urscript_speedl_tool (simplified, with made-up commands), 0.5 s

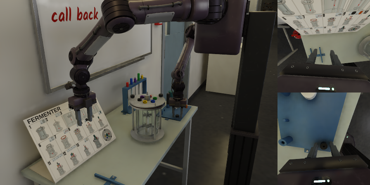R 250 667 1360, 1 100 0, 97 -1 -23, 40. L -245 451 882, 0 100 0, 66 0 75, 44. Base. Camera 691, -1 34 94, 100 2 0

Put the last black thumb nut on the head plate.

right: speedl(in_tool([-0.001, 0.000, 0.001, 0.01, 0.01, 0.00]), a=5)
right: rq_move(255)
left: speedl(in_tool([0.000, 0.000, 0.000, 0.00, 0.00, 0.00]), a=5)
left: rq_move(152)
set_base([0.000, 0.000, 0.000])
